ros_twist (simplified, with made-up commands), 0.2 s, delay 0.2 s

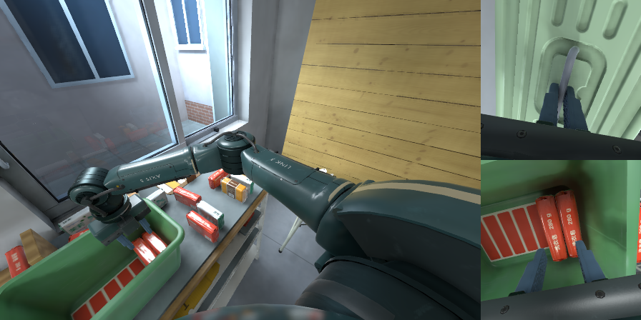R 463 43 171, 1 -6 -100, 33 -94 6, 42. L 364 500 300, 23 8 -97, -92 -32 -24, 9. Base. Camera 101 -50 610, 66 -47 -58, -58 -82 0

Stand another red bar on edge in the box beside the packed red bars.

right_twist: {linear: {x: 0.038, y: -0.221, z: 0.060}, angular: {x: 0.08, y: 0.03, z: 0.03}}
right_gripper: {position: 0.042}
left_twist: {linear: {x: 0.000, y: 0.000, z: 0.000}, angular: {x: 0.00, y: 0.00, z: 0.00}}
left_gripper: {position: 0.000}
cmd_vel: {linear: {x: 0.000, y: 0.000}, angular: {z: 0.00}}
